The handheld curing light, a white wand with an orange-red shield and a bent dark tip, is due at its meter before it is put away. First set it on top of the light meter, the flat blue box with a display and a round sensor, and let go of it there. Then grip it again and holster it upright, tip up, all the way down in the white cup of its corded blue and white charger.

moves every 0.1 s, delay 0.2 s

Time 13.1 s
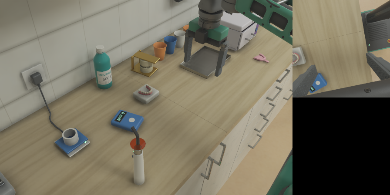C541 R547631438500600500574500433110e601573363

hold
R498502496501502501500
R496504490503506502500
R493507483504510504500
R490509479505512506497
R487511476506514507500
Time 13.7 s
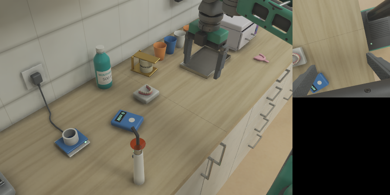C541 R546632436498600503570503429110e603572361

R486511473506516508500
R486511471505516510500
R487512471504515511497
R486512472504515511500
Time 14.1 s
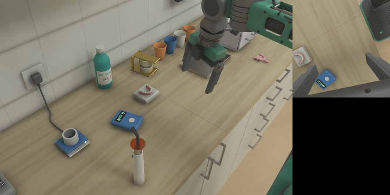C541 R541637425490599512553516417107e610570350

R485512471503515511500
R485511471503515512500
R486512471502515512497
R486512470502514513500
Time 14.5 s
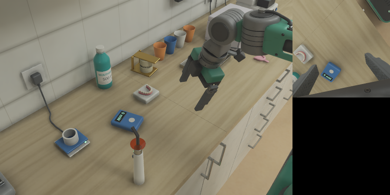C541 R535642414478595521531528409104e620570340

R485512470501513513500
R485512470501513514500
R485512470500513514496
R485513470499512515500
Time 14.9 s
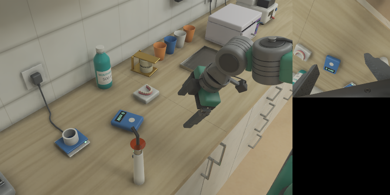C541 R529647402466589530506534406101e630573335

R484512470499512515500
R484512471498511515500
R484512471497511515497
R485513471497510516500
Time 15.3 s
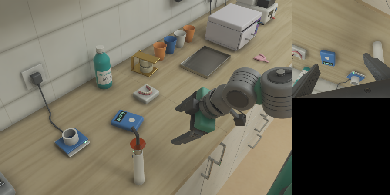C541 R523652389454581537482532407097e639576337

R484512471497510516500
R484513471496510516500
R483513472495509516497
R484513475495508516500
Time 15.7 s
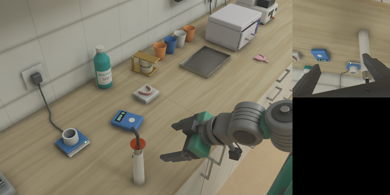C541 R516658376442570542459520411094e640577346

R485512479495508514500
R486511483495506512500
R487510487496505510497
R489509492498503507500
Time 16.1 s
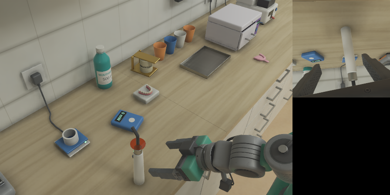C541 R510662368435561544448506415091e633577348

R490508496
R494506500
hold
hold
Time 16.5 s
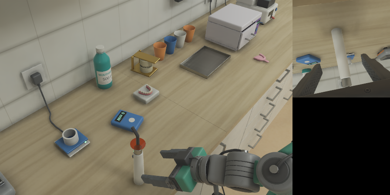C541 R506666365432557545445500417088e625576347

R499501500500500500472
R494506504
R487512509
R479521514
R474525517500499500500
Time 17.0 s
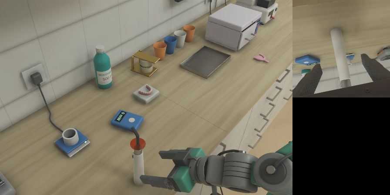C541 R505667366431557545445500417088e623576346

R476524517
R480519514500499500487
R485514510
R489510507500500500494
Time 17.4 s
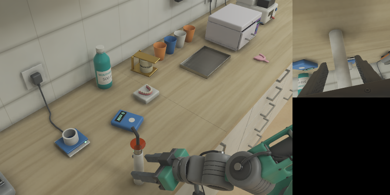C541 R495676372432558545445500416060e610577342

R493506505
R496503502
hold
hold
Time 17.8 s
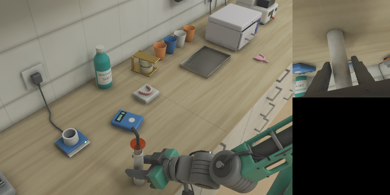C541 R490681376432558545445500416046e603579342

R500499500500500500460
R500500500500500500460
R500500500500500500463
R500500500
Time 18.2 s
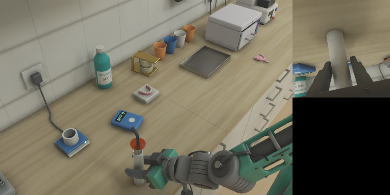C541 R490681376432558545445500416037e602579342

hold
hold
R500493500
R500485501
R499473504
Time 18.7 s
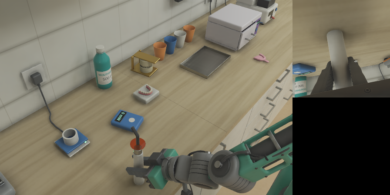C541 R490681376432558545445500416031e602579342

R499466508
R496461518
R494464529
R492474538500501500500
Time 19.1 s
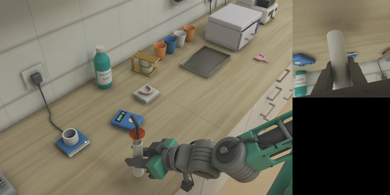C541 R490670378432558545445500416031e608577343

R491484545
R491492548
R491497548
R492499545500501501500
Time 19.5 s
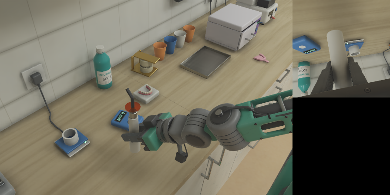C541 R486660394432558545445500417031e611575344

R492499540
R494499530
R496500521
R498500510
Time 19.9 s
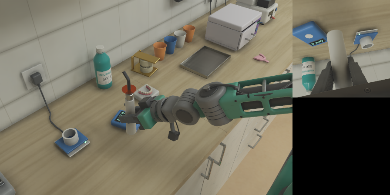C541 R483660412432558546444500417031e604576347

hold
R500499500
hold
hold
R499500509
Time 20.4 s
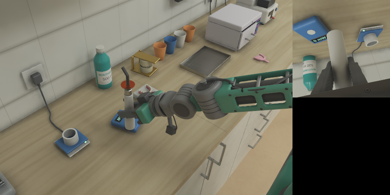C541 R482660416432557546444500417031e602576349

R497500520
R494502531
R493504537
R493511540
R493517539501501500500
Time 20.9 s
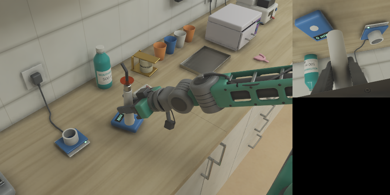C541 R480660423432558546444500417031e599577352

R495522530
R497523519
R499520509
R499516504
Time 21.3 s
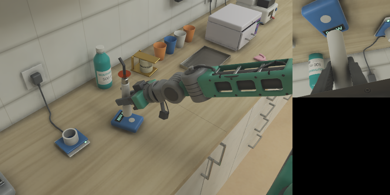C541 R478666438433558547443500418031e591581360

R500512501
R500508500
R500504499
R500502499
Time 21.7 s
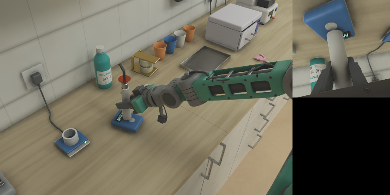C541 R477674441433557547443501418031e587584363

hold
hold
R500502500499500500514
hold
R500501500500500500500
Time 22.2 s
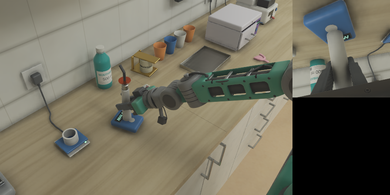C541 R477675440433557547443501418031e587585364

hold
hold
hold
R500500500
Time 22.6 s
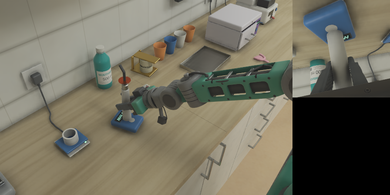C541 R477675440433557547443500418040e587585364

hold
R503498498500500500515
R507494495
R513488490
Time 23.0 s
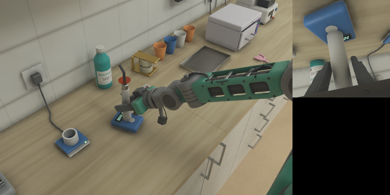C541 R477675441433557547443500418045e587585364

R519483486
R520482486
R517486489
R510492493
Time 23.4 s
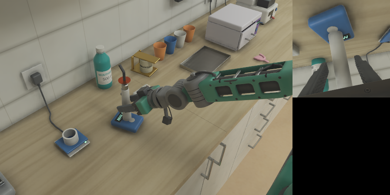C541 R482671437433557547443500418060e592581360

R504496497
R501499499
hold
hold
